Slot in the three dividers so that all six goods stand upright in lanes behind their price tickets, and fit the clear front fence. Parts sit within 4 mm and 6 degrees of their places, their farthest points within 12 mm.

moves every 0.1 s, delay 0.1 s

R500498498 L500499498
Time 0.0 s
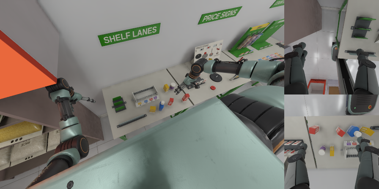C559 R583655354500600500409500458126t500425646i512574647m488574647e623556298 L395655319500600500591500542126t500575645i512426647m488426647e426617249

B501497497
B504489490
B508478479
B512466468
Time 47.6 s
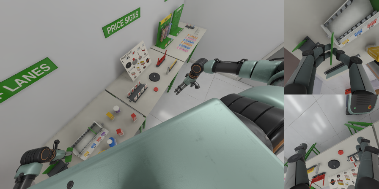C559 R584655354500600500409500458126t500425646i512574647m488574647e623556298 L375688247492600499596508528000t500508645i512493646m488494646e406610176

L514499531500480500500m500521489
L514501530500480500500
L514503530500481500500
L514505530500481500500
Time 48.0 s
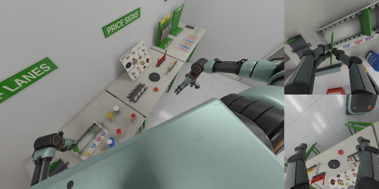C559 R584655354500600500409500458126t500425646i512574647m488574647e623556298 L381688259493600497586508551000t500508645i512493646m488494646e413619187

L513506530500481499500
L513509529500481499500
L512513526500482500500
L509516519500487500500
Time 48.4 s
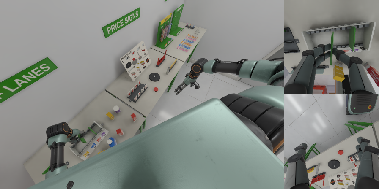C559 R584655354500600500409500458126t500425646i512574647m488574647e623555298 L386691272495600495568507573000t500508645i512493646m488494646e422626202

L505515511500492500500
L502509504
hold
L499500498
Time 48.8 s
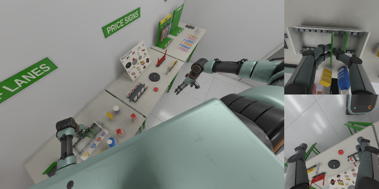C559 R584655354500600500409500458126t500425646i512574647m488574647e623555298 L389697278496600494557508582000t500508645i512493646m488494646e426627210

hold
hold
L499504499
L499508498500501500500
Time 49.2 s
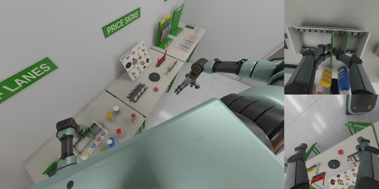C559 R584655354500600500409500458126t500425646i512574647m488574647e623555298 L389698278496600494557507582000t500508645i512493646m488494646e426627211

L499511498
L500512499500501500500
L500515499
L499517499t500477487
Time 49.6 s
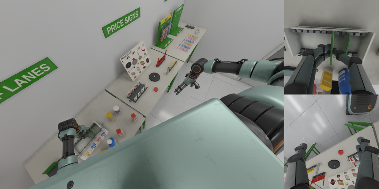C559 R583655354500600500409500458126t500425646i512574647m488574647e623556298 L389702278496600494558508581000t500508645i512493646m488494646e427627212

L498518500499500500500
L499517499499500500500
L499511499
hold
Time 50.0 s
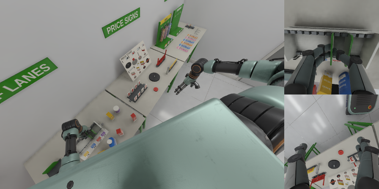C559 R583655354500600500409500458126t500425646i512574647m488574647e622556298 L389707278495600493558509581000t500508644i512493645m488494646e427627214

L499507498
hold
Lt500482491i500514494m500516493
L499504498t500494497i500505498m500506498
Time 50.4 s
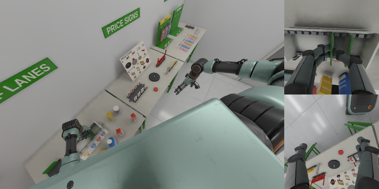C559 R583655354500600500409500458126t500425646i512574647m488574647e622556299 L388707278495600493558509581000t500508644i512493645m488494646e426627215

L499501498t500501500i500499500m500499500
L499501498t500502500i500498500m500498500
L499499498t500503500i500497500m500497500
L500490498t500504500i500496500m500496500
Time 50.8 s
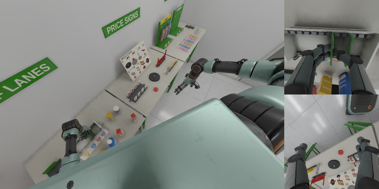C559 R583655354500600500409500458126t500425646i512574647m488574647e623555298 L389707278495600493558509581002t500511645i512491646m488492647e427627213

L499479498t500504500i500496500m500494500
L496474495500503500500t500506500i500493500m500492500
L492474490500507499500i500494501m500494500
L484480484500512499500t500503501
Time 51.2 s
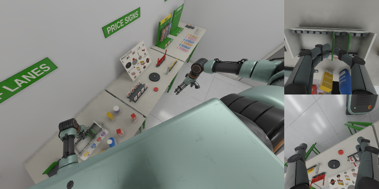C559 R583655354500600500409500458126t500425646i512574647m488574647e623555298 L388699276495600493561509579013t500516645i512486646m488485646e425627209

L477486478500517499500
L475492475500519498500
L475494474501520498500
L474496474501520499500
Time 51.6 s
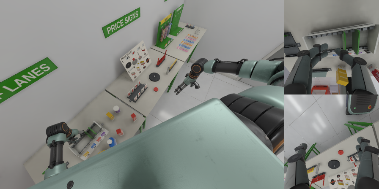C559 R584655354500600500409500458126t500425646i512574647m488574647e623555298 L380694269495600494576508565018t500518646i512483647m488483646e418624202

L474497474501520500500
L474498474500520499500
L475499474500520499500
L475500474501520500500t500501500
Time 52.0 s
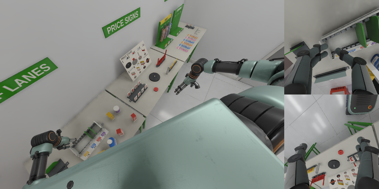C559 R584655354500600500409500458126t500425646i512574647m488574647e623556298 L368693258495600496593506536018t500518646i512483647m488483647e405616189

L474500474501520500500
L474501475500519500500
L474502474500520500500
L474502474501520500500
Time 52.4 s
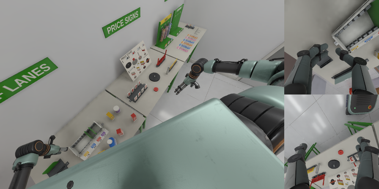C559 R584655354500600500409500458126t500425646i512574647m488574647e623556298 L357693247494600499599506509019t500519646i512483647m488483647e397607182

L474503473500520500500
L475503474500520500500
L475504474500520500500
L475506474501520500500
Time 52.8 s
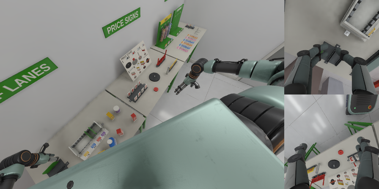C559 R584655354500600500409500458126t500425646i512574647m488574647e623556298 L348694238495600500598505483019t500519646i512483647m488483647e393602179

L475508475501520501500
L476510475500520501500
L477513476500519501500
L483515483500514501500
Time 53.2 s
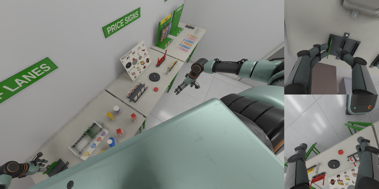C559 R584655354500600500409500458126t500425646i512574647m488574647e623556298 L336699226495600503588506452019t500519646i512483647m488483647e390599180

L490515490500509501500
L497510495
hold
hold
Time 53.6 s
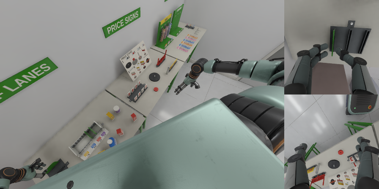C559 R584655354500600500409500458126t500425646i512574647m488574647e623556298 L332704223494600504582507443019t500519646i512483647m488483647e391602183

hold
L501508500501500500500
L501517501t500495500i500504500m500504500
L501521501i500505500m500505500
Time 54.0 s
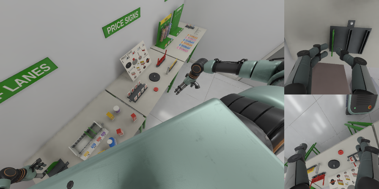C559 R584655354500600500409500458126t500425646i512574647m488574647e623556299 L332706223494600504582507443019t500519646i512483647m488483647e392605186

L501519500t500494500i500505500
L501511500t500494500i500505500m500505500
L501504499t500495500i500505500m500505500
Lt500495500i500505500m500505500
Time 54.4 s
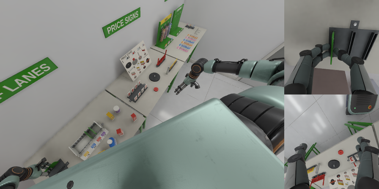C559 R584655354500600500409500458126t500425646i512574647m488574647e623556298 L333713223494600504582507443008t500513646i512488647m488488647e393608191

Lt500494500i500505500m500505500
Lt500499500i500503500m500505500
L500498499t500491495i500507496m500507496
L500490499t500481489i500515492m500514492
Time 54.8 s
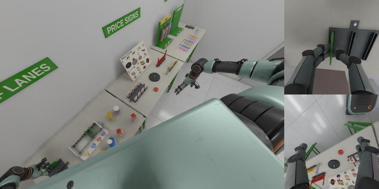C559 R584655354500600500409500458126t500425646i512574647m488574647e623556299 L333713223494600504582507443001t500509647i512491648m488491647e393608191

L501480500500499500500t500473483i500520489m500519489
L506472504500494500500t500475485i500519490
L512469509501489500500
L517472513501484500500
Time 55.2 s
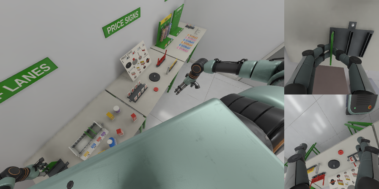C559 R584655354500600500409500458126t500425646i512574647m488574647e623556298 L334704224494600504585507448000t500508645i512493646m488493646e392602181

L519477515501481500500
L520483516500480500500
L519486516500481500500
L519488516501481499500
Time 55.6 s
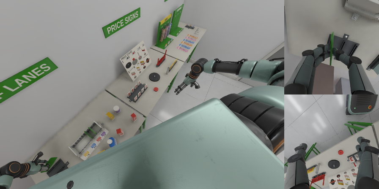C559 R584655354500600500409500458126t500425646i512574647m488574647e623556298 L342696231492600502596508472000t500508645i512493646m488493646e391598176

L519490515501480499500
L520491515501480500500
L520492516501481500500
L521493516501481500500
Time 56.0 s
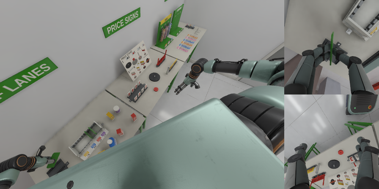C559 R584655354500600500409500458126t500425646i512574647m488574647e623556298 L350692238492600501600508500000t500508645i512493646m488493646e393599176

L520495516500481499500
L520495517500480499500
L519496516500480500500
L520497516500480500500
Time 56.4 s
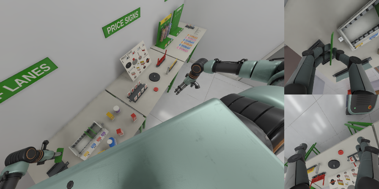C559 R584655354500600500409500458126t500425646i512574647m488574647e623556298 L358690245493600499596507528000t500508645i512493646m488493646e397605179

L520499515500481500500
L520500516500481500500
L519501516500481500500
L519502516500481499500
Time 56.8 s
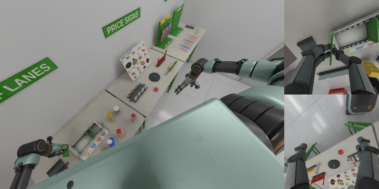C559 R584655354500600500409500458126t500425646i512574647m488574647e623556298 L367689252493600497584507553000t500508645i512493646m488493646e403612184

L520504516500481499500
L519508515500481500500
L518512514500482500500
L514515511500486500500
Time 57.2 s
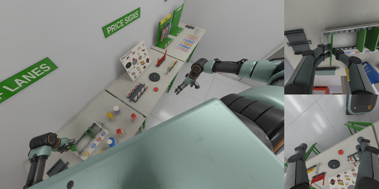C559 R584655354500600500409500458126t500425646i512574647m488574647e623555298 L374691258495600495569507572000t500508645i512493646m488493646e409618189

L509515506499491500500
L503510502500496500500
hold
hold
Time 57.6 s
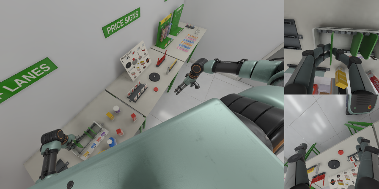C559 R584655354500600500409500458126t500425646i512574647m488574647e623555298 L378697261495600494557507582000t500508645i512493646m488493646e415622195

hold
hold
hold
L500504499
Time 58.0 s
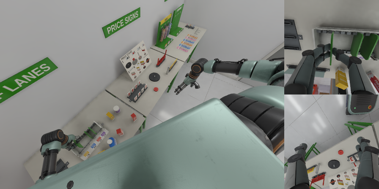C559 R584655354500600500409500458126t500425646i512574647m488574647e623556298 L378697261495600494557507582000t500508645i512493646m488493646e415622195

L500509499500500499500
L501512499
L501513499
L500515500
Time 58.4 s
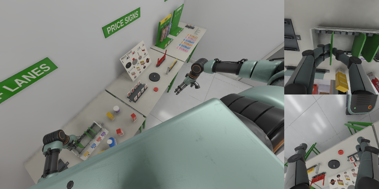C559 R584655354500600500409500458126t500425646i512574647m488574647e623556298 L378702261496600494558507582000t500507645i512493646m488493646e416623197

L499516500499500501500
L498517500
L500517499
L500512498
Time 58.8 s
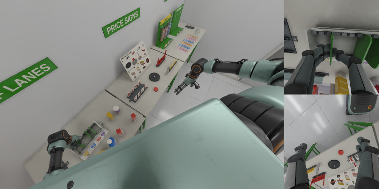C559 R583655354500600500409500458126t500425646i512574647m488574647e622556298 L377707262495600493557508581000t500507644i512493646m488493646e417624200

hold
hold
hold
L499503498t500482490i500515493m500514493
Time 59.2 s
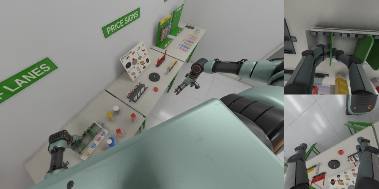C559 R583655354500600500409500458126t500425646i512574647m488574647e622556299 L377708262495600494557508581000t500507644i512492646m488492646e417624201

L499500498t500494497i500505498m500505498
Lt500501500i500499500m500499500
L500499498t500502500i500498500m500498500
L500490498t500503500i500497500m500497500
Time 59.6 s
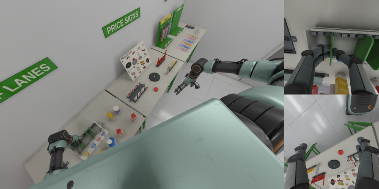C559 R584655354500600500409500458126t500425646i512574647m488574647e623556298 L378707262495600493557508581001t500509645i512490646m488490646e418624200

L500480497t500500499i500500499m500500499
L501473494501503500500t500505500i500496500m500496500
L503475488501507499500t500507500i500494500m500494500
L505481481500513500500t500507501m500494501
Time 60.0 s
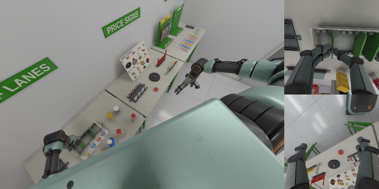C559 R584655354500600500409500458126t500425646i512574647m488574647e623555298 L379698259495600494561507579009t500514645i512487646m488487646e415622193

L507487474500518500500t500505501i500495501m500496501
L509492471501520500500
L508496471501520500500m500498500
L508498471500520500500m500499500
